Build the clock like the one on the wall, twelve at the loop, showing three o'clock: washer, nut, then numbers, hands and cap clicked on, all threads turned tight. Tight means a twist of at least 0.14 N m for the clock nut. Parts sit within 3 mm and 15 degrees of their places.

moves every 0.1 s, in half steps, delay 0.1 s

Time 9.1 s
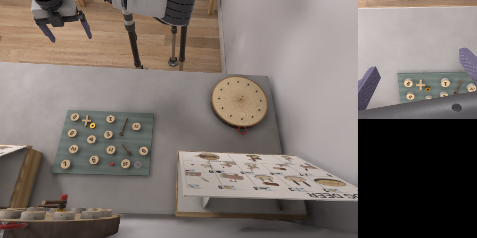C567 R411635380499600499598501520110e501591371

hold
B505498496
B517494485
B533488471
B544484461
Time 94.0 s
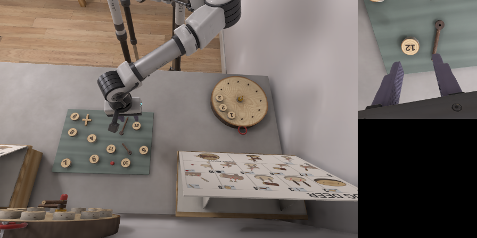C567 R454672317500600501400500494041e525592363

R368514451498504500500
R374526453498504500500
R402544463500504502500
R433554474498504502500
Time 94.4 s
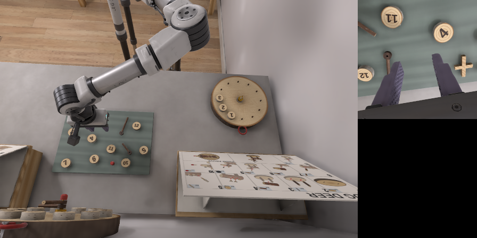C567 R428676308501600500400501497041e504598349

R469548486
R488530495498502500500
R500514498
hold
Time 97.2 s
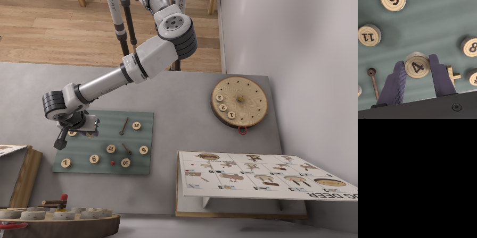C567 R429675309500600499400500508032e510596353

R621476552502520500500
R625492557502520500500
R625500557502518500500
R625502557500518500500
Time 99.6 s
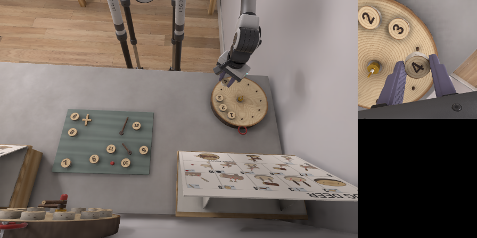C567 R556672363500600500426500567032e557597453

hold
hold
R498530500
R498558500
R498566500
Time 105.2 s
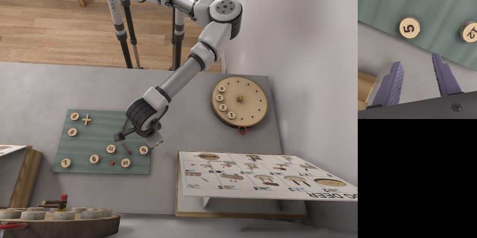C567 R477678298500600501440499580040e533604367

R477546477
R493528490
R500512498
hold
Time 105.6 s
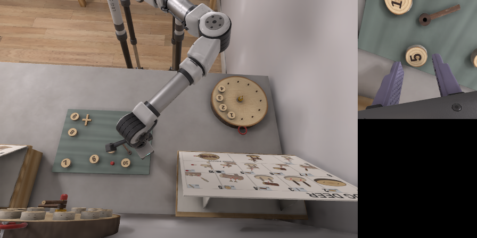C567 R473684295500600501442500581040e530608363

hold
hold
R502514498
R502528498
R500538498
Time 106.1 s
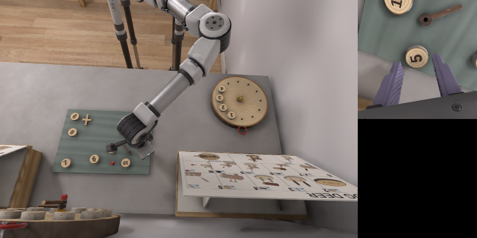C567 R474687294500600500442500581040e530609363

R500534500
R500522500
hold
hold
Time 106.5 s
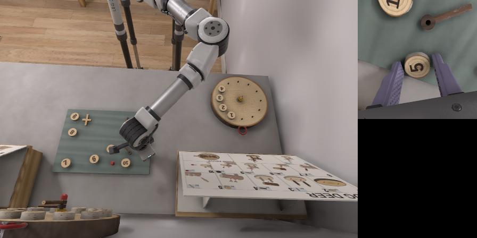C567 R474692294500600500442500581040e530612363

R500500500498500500481
hold
R500500500500500500500
hold
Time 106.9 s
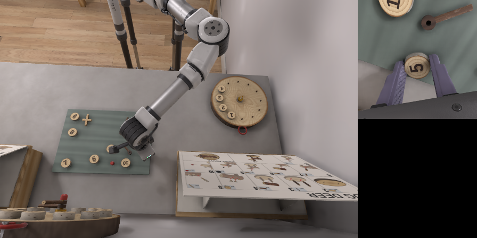C567 R474692294500600500442500581033e530612363

hold
hold
R500486500
R502468502
R510438507500506500500
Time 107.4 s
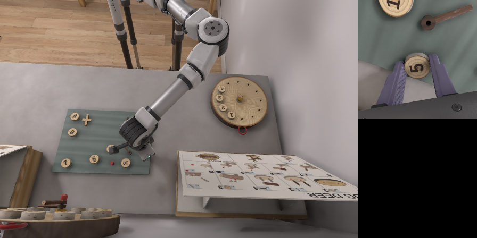C567 R474690294500600500442500581033e530610363

R521420519500514500500
R546416540500518500500
R573428564500518500500
R592454579502518500500
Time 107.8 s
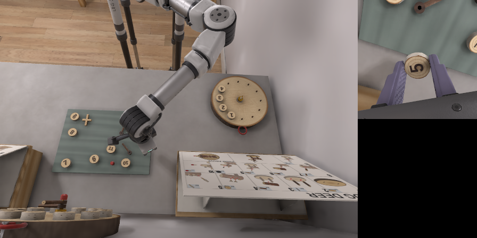C567 R480675300500600499449501586033e538601373

R600476585502518500500
R603494590502518500500
R605498590502516500500
R605502592502518500500
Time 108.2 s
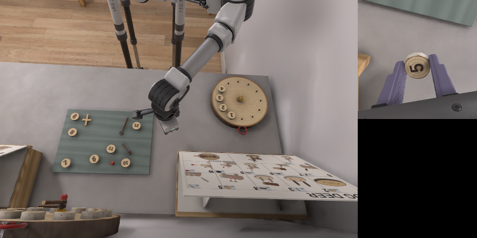C567 R500670316500600499460501592033e552598395

R603502590500518502500
R603502590500518502500e535508626
R603500590500516500500e525508626
R601500589502518500500
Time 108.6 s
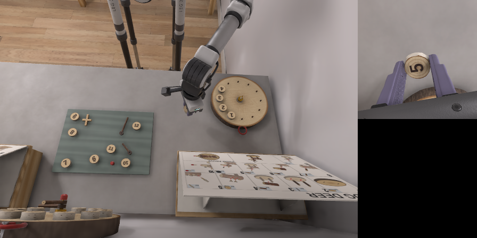C567 R521671334499600499472500596033e559599420

R603500590502518500500
R604500588500518500500
R604500588500518500500
R602500587500518500500
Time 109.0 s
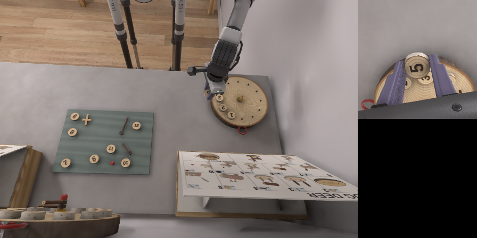C567 R542671352500600500484500599033e559600444

R600502585500516500500
R584504572500516498500
R565506555500512498500
R538506532500508500500
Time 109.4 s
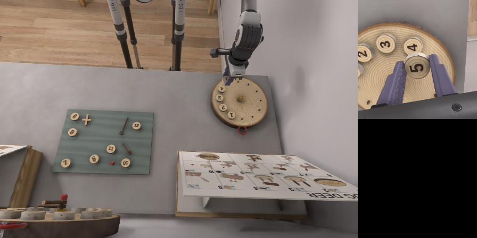C567 R560671368500600500495500600033e556602460

R521506517
hold
hold
hold
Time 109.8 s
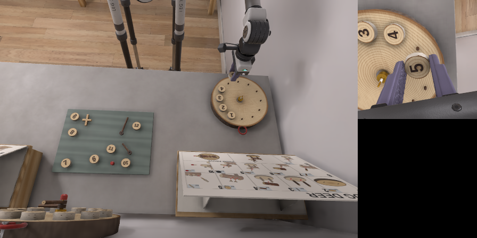C567 R564672371500600500497500600033e555602462

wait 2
R500502500
R500506500
R500530500
R500556500
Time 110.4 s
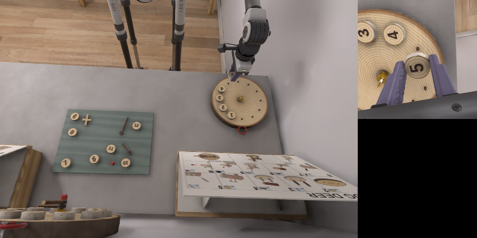C567 R564673371500600500497500600033e555603462

R498562500
R500550502
R500532500
R500520500
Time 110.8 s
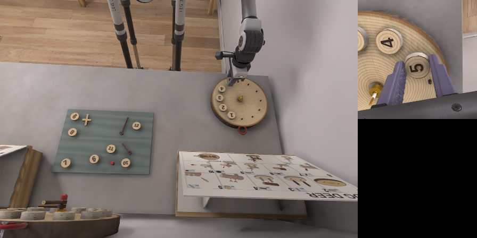C567 R564684372500600500497500600033e556608461

R500510500
hold
hold
hold
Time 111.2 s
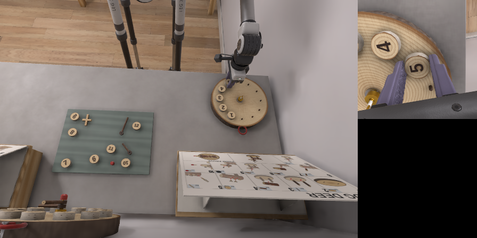C567 R564686372500600500497500600032e556609461

R500512500
R500524500
R500526500
R500526500
R498524500
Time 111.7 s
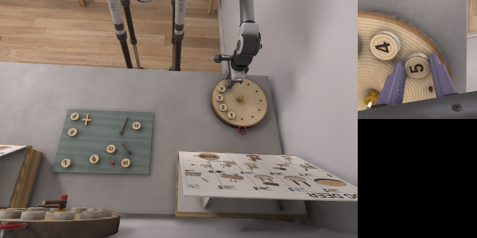C567 R564687372500600499497501600033e556610461

hold
hold
R498510500
R498500500
R498498500
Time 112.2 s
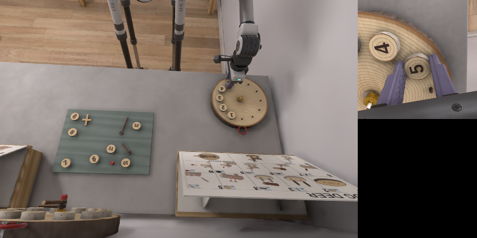C567 R564687372501600499497501600032e556609461

hold
R500500500
hold
hold
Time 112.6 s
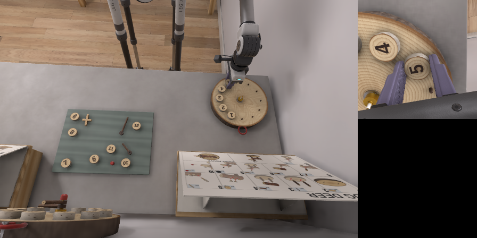C567 R564687372500600500497500600032e556609461

R500500500500500500510
R500500500500500500508
hold
hold
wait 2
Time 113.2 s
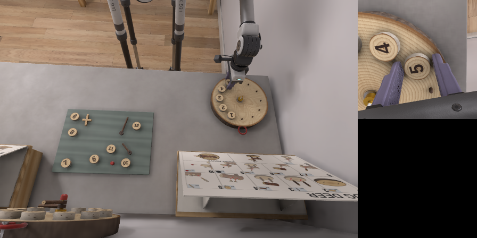C567 R564687372500600500497500600040e556609461

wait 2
R500486500
R498468498
R485442489500502498500
R465430478
R432442456502504500500
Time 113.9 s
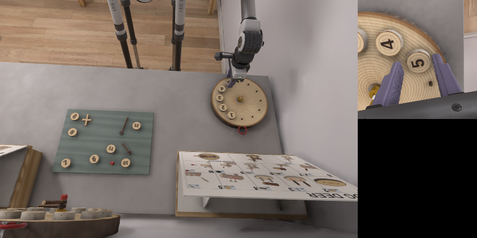C567 R562679370500600500498500600040e556604460

R405466439502504502500
R388486428500506500500
R386496426500504500500e517498407
R384500426500504500500e514504395
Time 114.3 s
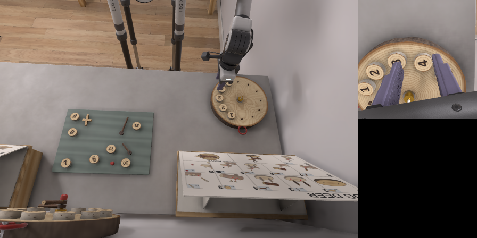C567 R543672358500600500501500600040e559601445

R384502426500504500500
R384500426500504500500
R386500426500504500500
R386500426500504502500
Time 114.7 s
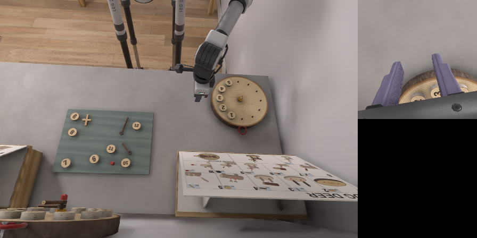C567 R520672343500600500503499600040e559600421

R386500426498504502500
R384500426498504500500
R384500424500504500500
R384500424500504500500
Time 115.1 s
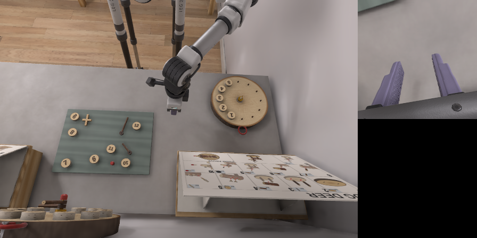C567 R497672329500600500506500600040e552601395

R386500426500504500500
R386500426498504500500
R384500426498504502500
R384500424498504502500
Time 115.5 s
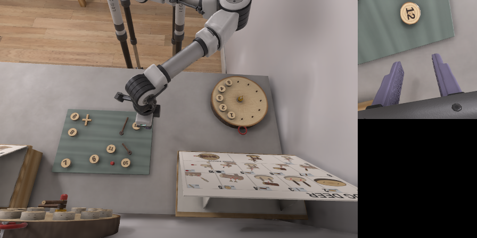C567 R473673314500600500509500600040e538602372

R384500424500504500500
R386500424500506500500
R386504424
R388516424498504500500
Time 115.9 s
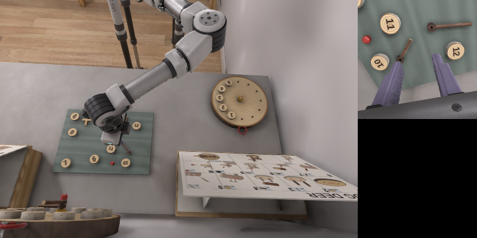C567 R450673299500600501512499599040e517604354

R392528428498504500500
R415544443498504500500
R444554461498504500500
R475546479
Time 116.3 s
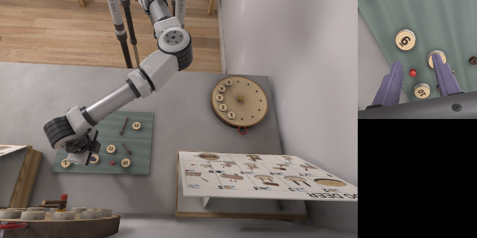C567 R430679287501600501514499599040e497611345

R490530491
hold
R502504500
hold
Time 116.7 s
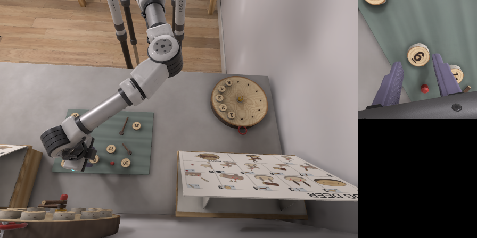C567 R428684285500600500515500599040e495613344

hold
hold
R498514502
R498528504
R498538504
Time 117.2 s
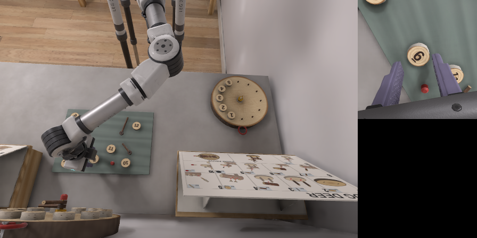C567 R428686285500600500515500599040e495614344

R500534500
R500522500
R500510500
hold
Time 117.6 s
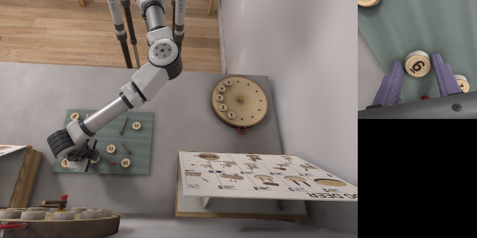C567 R428692285500600500515500599040e495616344

R500500500500500502481
hold
R500500500500500500500
hold
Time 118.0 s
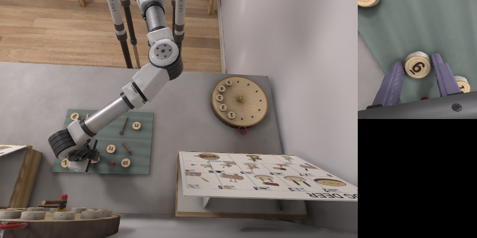C567 R428692285500600500515500599033e495617344

hold
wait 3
R500484500
R502464502500496500500
R512434507500476500500
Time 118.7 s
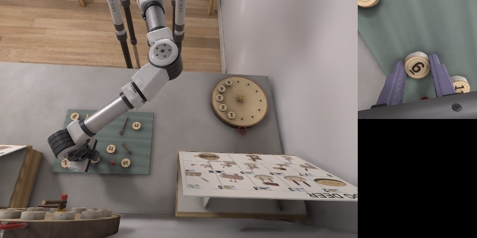C567 R428690285500600500515500599033e496615344

R529416518500454500500
R562414535500442500500
R593430555500438498500
R614458570502436498500e617464562
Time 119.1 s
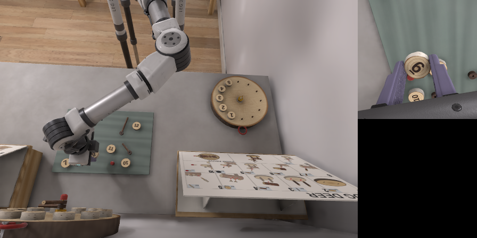C567 R436675290500600499485501599033e508604350

R624480577502436500500
R626496579502438500500
R628500579502438500500
R626502579502436500500
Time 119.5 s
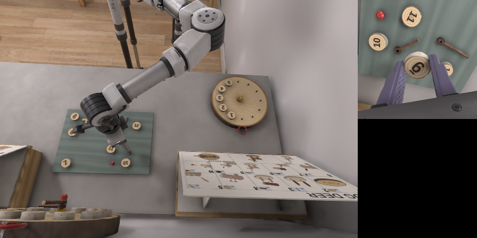C567 R460670305500600499444501583033e532600366

R626502579502436500500
R626502579502438498500
R626502577502438498500
R626500577502436498500
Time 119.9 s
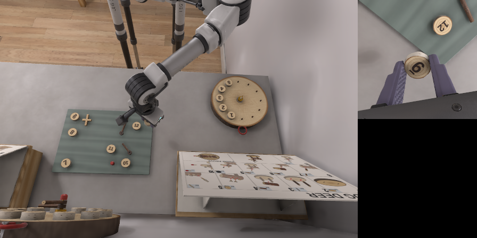C567 R485671320500600500414500552033e548595389

R626500577500436500500
R624500577500438500500e541494630
R624500577502438500500
R624502577502438500500
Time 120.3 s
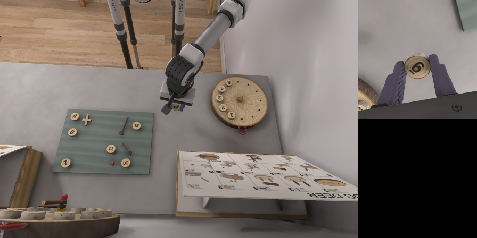C567 R511671335500600499401500510033e557594416

R626500575500438498500
R624500575500438498500
R624500575502438500500
R624502575502438500500
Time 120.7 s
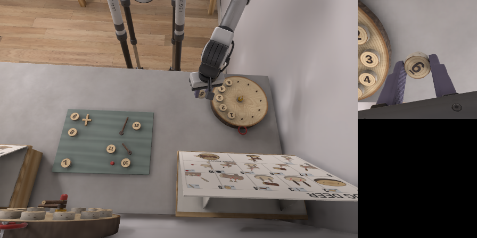C567 R536671350500600500405500467033e558591439

R624500575500438500500
R624500575500438498500
R622500574500438498500
R603504561502444498500
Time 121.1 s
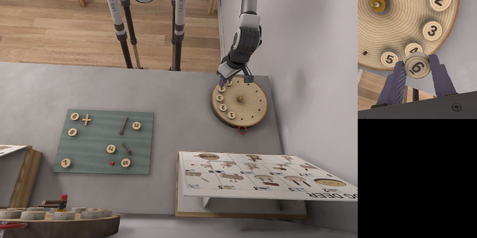C567 R561671365500600500428500431033e554591456

R578506546502454500500
R547508526500474500500
R525506515
R510504505
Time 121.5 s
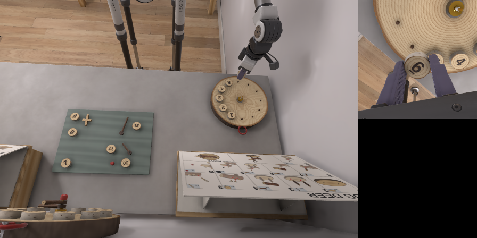C567 R575672374499600500449499414033e553592460

hold
hold
hold
hold
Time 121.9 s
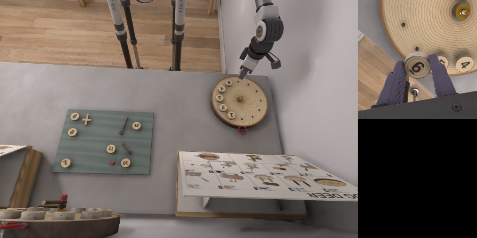C567 R576672374500600500449500414033e553592460

hold
R500530502
R500558502
R498566502
R498550500
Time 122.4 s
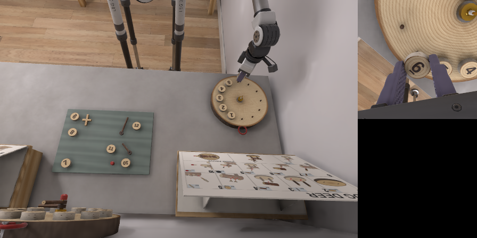C567 R576681375500600500449500414033e555596459

R500532500
R500520500
R500510500
hold
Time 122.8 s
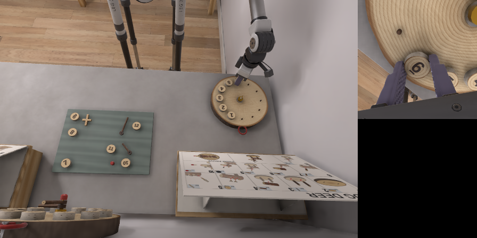C567 R576686374500600500449500414033e555598459

R500500500
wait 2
R500512500
R500524500
R500526500
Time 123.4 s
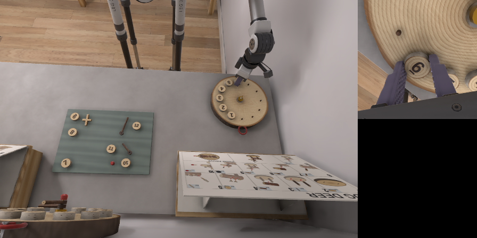C567 R576687374500600500449500414033e556599458

R500526500e504520498
hold
hold
hold
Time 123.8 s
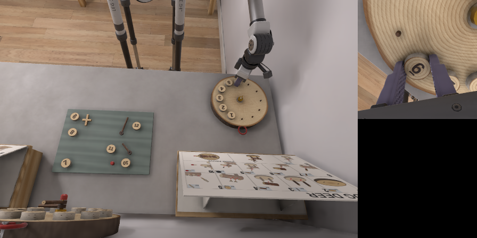C567 R576687374501600500449500414033e556600458

R498510500
R498500500
R498498500
hold
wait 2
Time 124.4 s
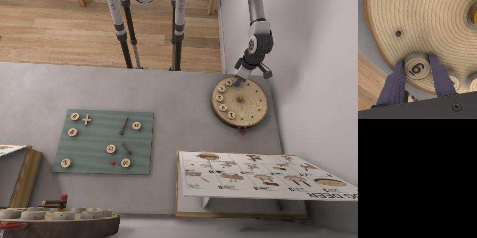C567 R576687374500600500449500414033e556599459

hold
R500498500500500502510
R500498500500500502508
hold
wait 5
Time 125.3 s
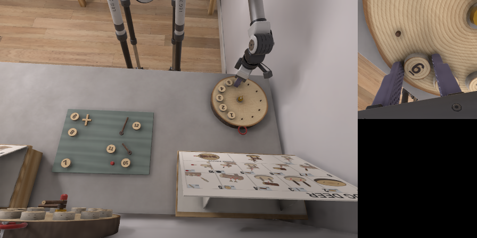C567 R576687374500600500449500414041e556599459

hold
hold
R498482500
R496468500
R480466495
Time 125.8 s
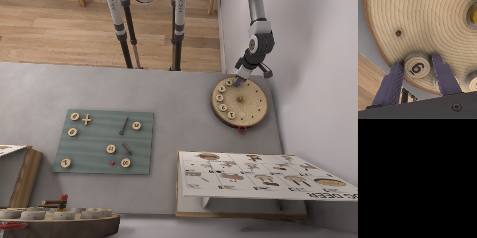C567 R576685374500600500449500414041e555598459

R460482492
R445498487
R443508487
R462508490
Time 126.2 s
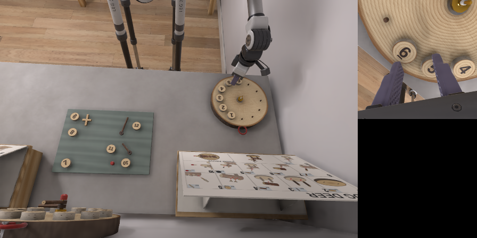C567 R568682373500600500449500414041e555595458

hold
hold
R500500500500500500468
hold
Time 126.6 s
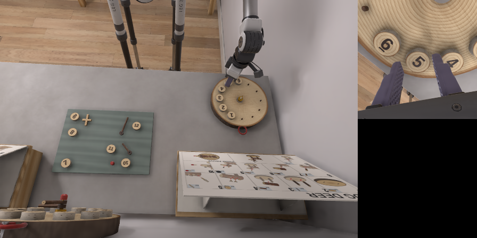C567 R564683372500600500449500414041e555595458

hold
hold
hold
hold
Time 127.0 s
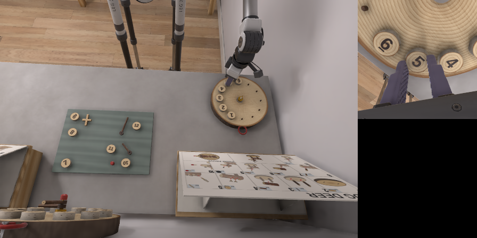C567 R564683372500600500449500414012e555595458

hold
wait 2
R500510500
R500520500
R500526500
